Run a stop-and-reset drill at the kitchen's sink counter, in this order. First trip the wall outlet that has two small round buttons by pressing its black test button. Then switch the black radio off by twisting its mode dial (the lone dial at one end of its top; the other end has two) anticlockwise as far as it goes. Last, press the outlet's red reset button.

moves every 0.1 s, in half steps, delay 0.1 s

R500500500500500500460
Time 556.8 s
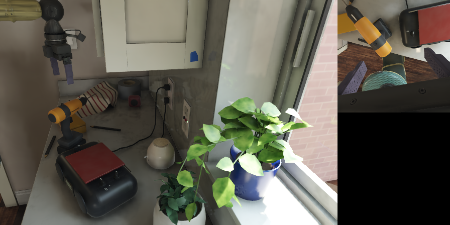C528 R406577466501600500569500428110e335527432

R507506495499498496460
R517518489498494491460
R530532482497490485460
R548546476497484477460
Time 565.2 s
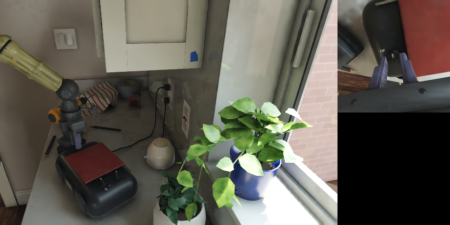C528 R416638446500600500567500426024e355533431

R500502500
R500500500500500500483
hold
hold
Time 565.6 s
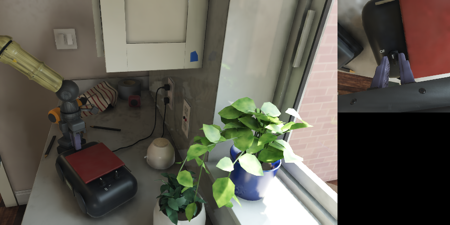C528 R416639446500600500567500426009e355534431

hold
R500500500500498500500
R500500500500486500497
R500500500500466500505
R500500500500440500500
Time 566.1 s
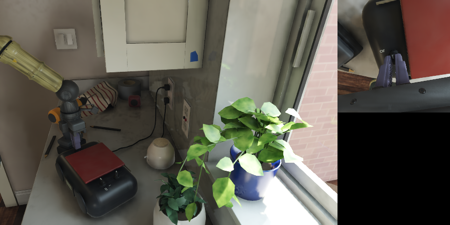C528 R416639446500600500570500429008e355534431

R500500500500420500500
R500500500500412500500
R500500500500414500500
R500500500502432500500
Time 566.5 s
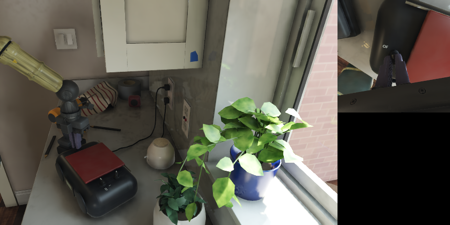C528 R416639446500600500597500475008e356534428

R500500500502454500500
R500500500500476500500
hold
hold
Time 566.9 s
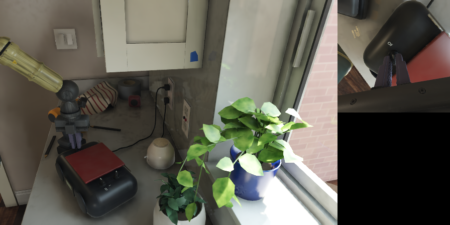C528 R416639446500600500599500511010e356534426

R500500500500498500515
hold
hold
R500498500
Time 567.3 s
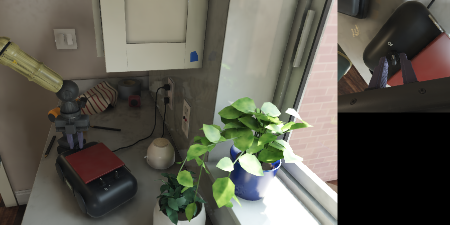C528 R416639446500600500599500512025e356534426

R500496500
R500482500
R506466501500500498500
R534460505504500489500
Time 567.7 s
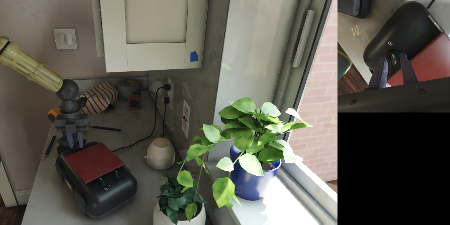C528 R417636446501600500599499512025e355533426

R566462508507500477500
R586472510511500470500
R594482512511500466475
R598484513512500464500
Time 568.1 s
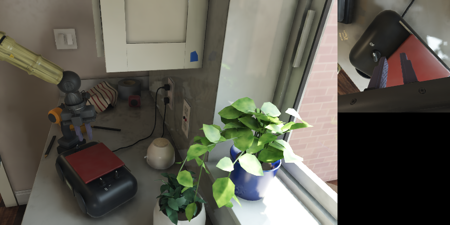C528 R429629448515599505598485512025e355533425

R600486511512500464500
R598484511512500464500
R598484513512500464500
R598482513512500464500
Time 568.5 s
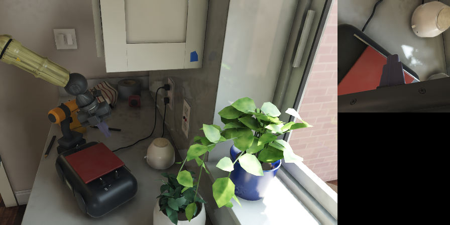C528 R450626450540591513591459509000e360536424

R598482511510500463500
R596482510510500463500
R594482512512500464500
R596482512512500464500
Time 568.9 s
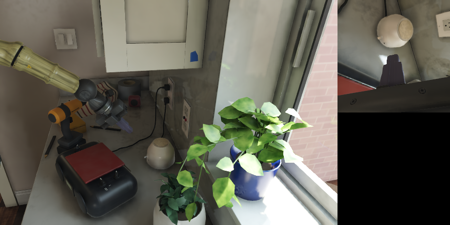C528 R471622453562576519577436505000e368540423

R596482510512500464500
R596480512512500464500
R594480512512500464500
R596480512511500466500
